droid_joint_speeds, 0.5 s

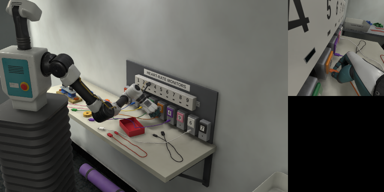R joints 9 33 78 -14 -89 134, 398 -607 918, 39 -31 -87, -63 -78 0, 0, tips 15 36 124, 16 56 126, 6 45 63, -10 43 55, -22 42 51. Torso joints 445. Base. Camera -1327 -927 1829, 89 21 -41, 24 -97 1

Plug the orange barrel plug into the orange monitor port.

[0.00, 0.00, 0.00, 0.00, 0.00, 0.00, 0.88, -0.010, -0.066, 0.019, -0.012, 0.067, 0.023, 0.000, -0.003, 0.006, 0.001, -0.002, 0.007, 0.000, -0.004, 0.003, 0.000, 0.000, 0.000, 0.000]
